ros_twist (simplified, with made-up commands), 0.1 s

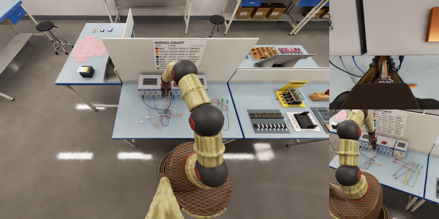R 697 179 101, 12 0 -99, 3 -100 0, 11. Base. Head 0 63. Camera 44 194 1084, 45 0 -90, 0 -100 0

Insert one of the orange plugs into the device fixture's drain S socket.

twist: {linear: {x: 0.000, y: 0.000, z: 0.000}, angular: {x: 0.04, y: 0.00, z: 0.00}}
gripper: {position: 0.026}
cmd_vel: {linear: {x: 0.000, y: 0.000}, angular: {z: 0.00}}
head: {pan: 0.00, tilt: 0.00}
